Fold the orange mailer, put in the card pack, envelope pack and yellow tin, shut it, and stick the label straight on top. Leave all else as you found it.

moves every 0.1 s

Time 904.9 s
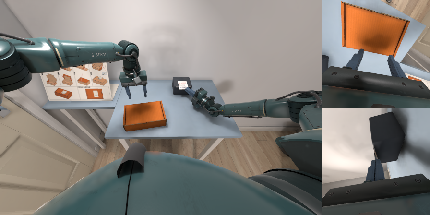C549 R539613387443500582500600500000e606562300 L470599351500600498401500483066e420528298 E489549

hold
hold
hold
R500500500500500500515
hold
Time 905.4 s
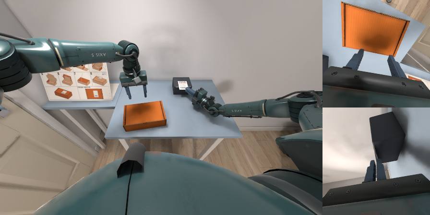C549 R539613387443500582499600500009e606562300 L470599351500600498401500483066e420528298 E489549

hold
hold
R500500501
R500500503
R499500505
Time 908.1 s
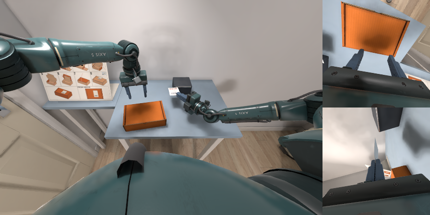C549 R521604366438507578501600491000e610558297 L470599351500600498401500483066e420528298 E489549

R456502468494497499500
R456502467494497499500
R456501467494496499500
R457502467494496500500e473507520
R457502468494497500500
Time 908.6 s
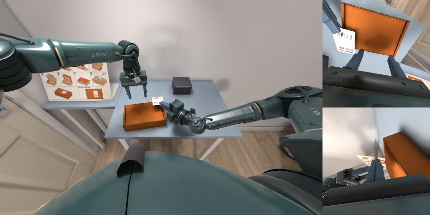C549 R495606347433517572503598479000e599562306 L470599351500600498401500483066e420528298 E489549

R458501469494497499500
R464501473495497499500
R472501479496497500500
R485501489
R495500496
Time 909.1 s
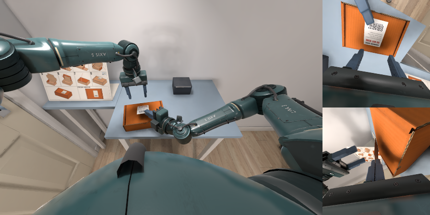C549 R479606334430524567505596472000e586567313 L470599351500600498401500483066e420528298 E489549

hold
hold
R501505503 L506512500501500500462
R503510505500501500500 L512524501502500501500
R503512504 L513531500
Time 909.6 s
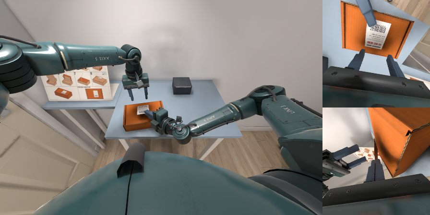C549 R479608335430524568505596471000e586567313 L472604351500600499401500483056e422530299 E489549

R502509502 L510530500501500500500
R500507501 L505528500
R500505500 L501523500
R500503500 L499516501
L500511500
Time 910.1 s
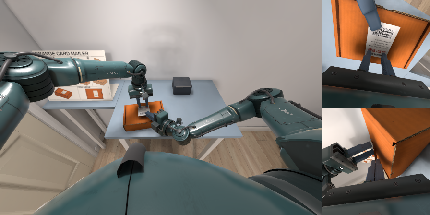C549 R480612336431524568505596471000e586569312 L475617351500600500401500483028e425537300 E489549

L500507500
L500505500
L500504500
hold
hold
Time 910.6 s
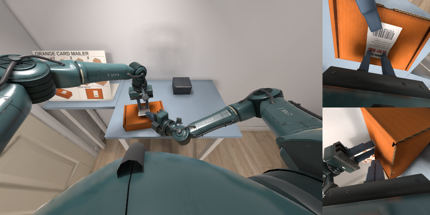C548 R480612336431524568505596471000e586569312 L475618352500600501401500483028e425538300 E489549

R500500500500500500514
L500505500
R500500500
R500500500
R500500497
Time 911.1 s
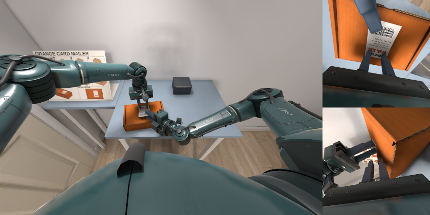C548 R480612336431524568505596472014e586569312 L475618352500600501401500483028e425538300 E489549

R501499492
R502497488
R505496486499499500500
R517495487499493500500
R530494490500485500500 L500504500
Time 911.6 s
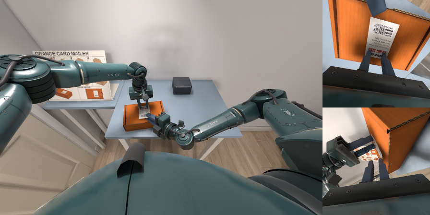C548 R481610330429524567505596471014e590568311 L475618352500600501401500483028e425538300 E489549

R539493499500481500500 L500500498
R540493506499482500500 L500496496
R532496507499487500500 L501496494
R522497505500491500500 L501497493
R515498504500493500500 L501499493
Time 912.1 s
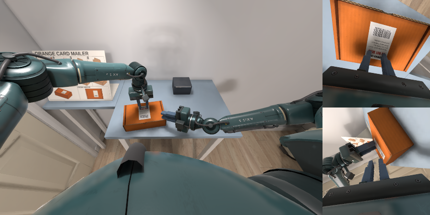C549 R499607330414524545513596474014e612557295 L475617350500600500401500483028e423537300 E489549

R514498505500493500500e512501483 L501500493
R514498505500494500500e511500485 L501500492
R516498506500494500500e508493491 L501501493
R517497506500493500500 L501504496
R520497506499491500500 L500508499
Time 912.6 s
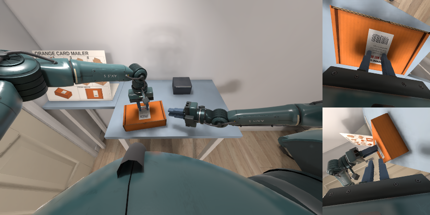C549 R507605334409524535516596476014e618554289 L476617346500600500401500483028e422536299 E489549

R517498504499492500500 L500508500
R508499501
L500503499
L500498497e501493500
L501496491e498491499
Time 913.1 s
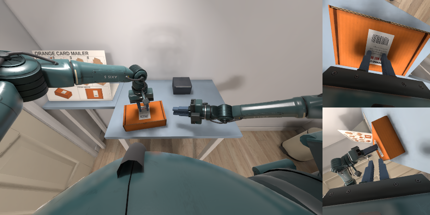C549 R513605335407524527518596477014e618548290 L476618346500600501401500483028e422535299 E489549

L503496484
R500500500 L503501484
L502507492
L501509498500500501500
hold
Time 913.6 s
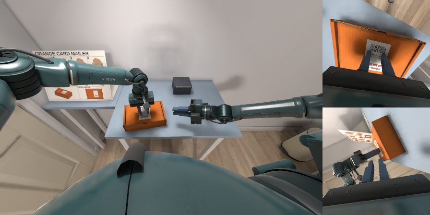C549 R513605335407524527518596477014e618548291 L477619340500600501401500483028e421534299 E489549

L500502499
L500498497
L501495491
L503496484
L503501484
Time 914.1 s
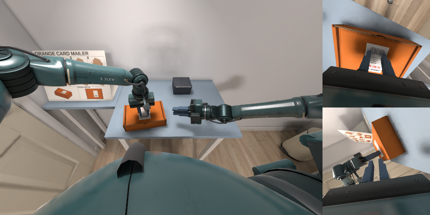C549 R513605335407524527518596477014e618548291 L477617336499600501401499483028e420532298 E489549

L501508492
L500509499
L500505500
hold
hold
hold
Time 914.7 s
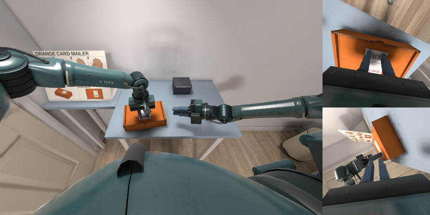C548 R513605335407524527518596477014e618548291 L478619334500600501401500483028e419533298 E489549

R500500500500500500536 L499488500
L497472499500501500540
L485462497500505500540
R500500500 L470464493500509500536
L459471492500512500500
